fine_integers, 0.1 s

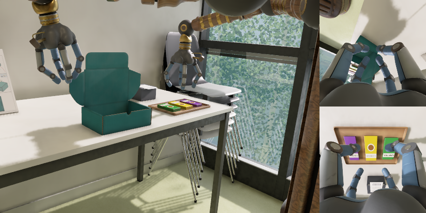R 772 -478 868, 0 1 -100, 70 71 0, 101, tips 0 -61 179, 60 0 179, 0 60 179, -61 0 179. L 737 198 956, -1 -26 -96, 22 94 -26, 36, tips 0 28 179, 28 0 179, 0 -28 179, -27 0 179. Base. Camera -200 715 1128, 66 -71 -24, -72 -69 6
77168,-47813,86809,-11934,-28994,-64,10119,0,-6055,17890,6027,18,17910,20,6024,17888,-6073,-19,17911,73711,19848,95640,3524,30759,-4135,3567,0,2767,17863,2793,4,17854,14,-2759,17864,-2723,6,17868,0,0,0

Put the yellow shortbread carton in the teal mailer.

77853,-48263,83741,-11847,-29067,-35,10177,0,-6085,17892,5982,30,17904,30,5978,17881,-6141,-19,17913,73755,19808,95597,3528,30766,-4141,3608,0,2785,17870,2807,3,17851,14,-2797,17880,-2761,5,17884,13,-5,-2
